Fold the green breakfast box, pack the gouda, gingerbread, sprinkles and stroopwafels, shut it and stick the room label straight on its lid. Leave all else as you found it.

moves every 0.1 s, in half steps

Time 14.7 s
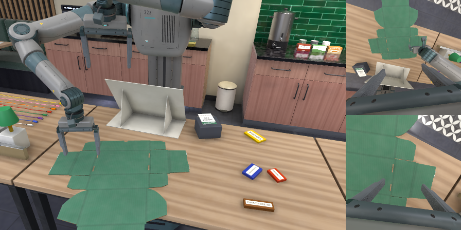C529 R409669458500600500400500493128e353555504 L446570461491596527402496480128e536517457

L454522585550444509500e520540493
L447510583558436508500e523542493
L441498575565430508500e528550492
L435484569571424505500e530552492
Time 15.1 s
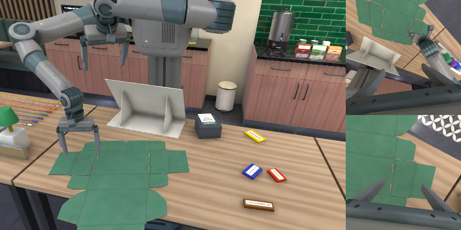C529 R409669458500600500400500493128e352556504 L438573474474584548415503448128e539523456

L432472556578418501500e537550494
L432464543587416496500e537552494
L432458525594412493500e540556494
L433454505602412486500e540554497
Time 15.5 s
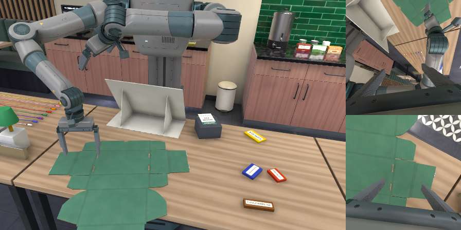C529 R409669458500600500400500493128e353555504 L426568482448558563447535423128e545530455

L439458484608412481500e538560499
L443462459615412477500e544560502
L451472437621412475500e542564503
L459488416627414472500e541560504
